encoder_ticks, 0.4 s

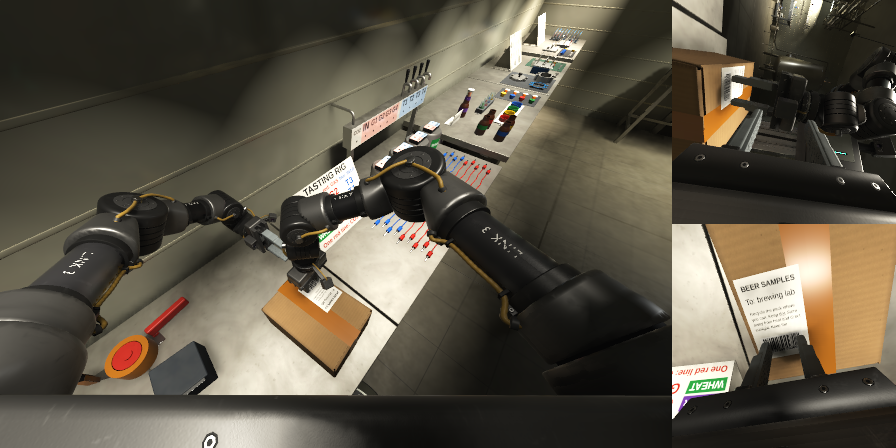R joints 85 -15 -115 81 -66 -2 133, 426 77 152, 0 0 -100, -81 58 0, 36. L joints 72 24 -117 52 -37 96 106, 483 154 243, -58 -81 -1, 0 -1 100, 59. Torso joints 875. Base. Head 0 50. Camera 127 1 787, 64 0 -77, 0 -100 0
3012,1879,736,2975,1302,2028,3557,36,2866,2326,716,2642,1628,3143,3249,59,875,0,0,2048,2049,2617

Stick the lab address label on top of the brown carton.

2992,1866,721,2932,1314,2028,3532,36,2864,2323,712,2633,1632,3150,3251,59,875,0,0,2048,2048,2617
